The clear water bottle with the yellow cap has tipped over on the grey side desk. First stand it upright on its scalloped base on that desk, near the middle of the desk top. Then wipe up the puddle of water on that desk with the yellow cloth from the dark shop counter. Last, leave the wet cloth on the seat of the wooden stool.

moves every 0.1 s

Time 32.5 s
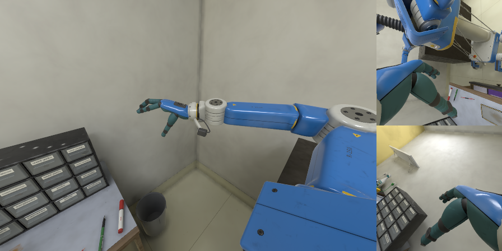C527 R465549348424564509436423508096t515488623i521606624m504606625e594538317 L388570227493587549401500486095t515508624i521398626m504399626e391569141 E467527

B440513448
R498500500 B447511453
B456509461
B467506471
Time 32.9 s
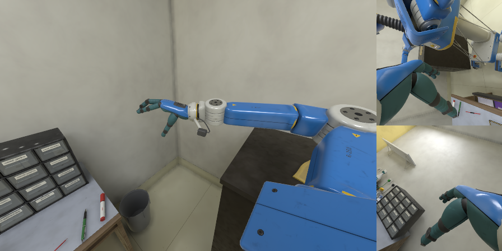C527 R465549349424564510436423508096t515488623i521606624m504606625e594538318 L388570228493586550401500486095t515508624i521398626m504399626e391569142 E467527

B478504481
B490501491
B492499493
B485495486
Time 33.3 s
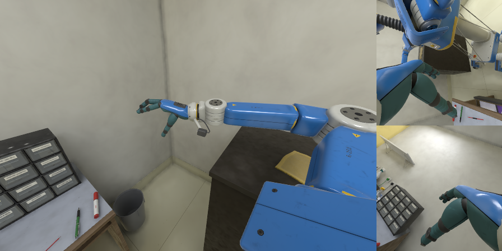C527 R465549349424564510436423508096t515488623i521606624m504606625e595538317 L388570228493587550401500486095t515508624i521398626m504399626e392569141 E468527

B471492475
B459489464
B449488455
B441486448
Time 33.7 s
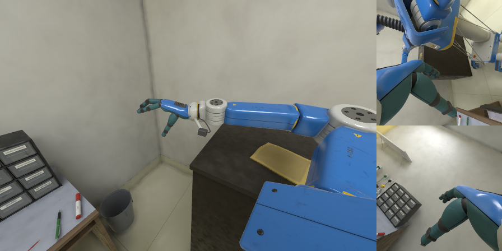C527 R466549348424564509436424508096t515488623i521606624m504606625e596538317 L389570228493587550401500486095t515508624i521398626m504399626e393569141 E468527

B436486444
B433485441
B433485440
B435485442
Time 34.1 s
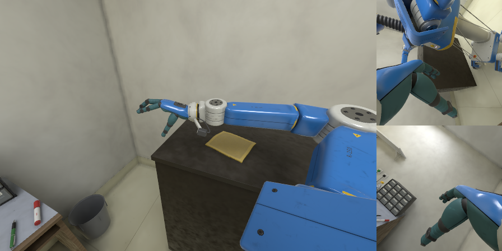C527 R465549348424564509436423508096t515488623i521606624m504606625e595538317 L388570227493587549401500486095t515508624i521398626m504399626e392569141 E468527

B440487447
B447488453
B457490461
B468492471
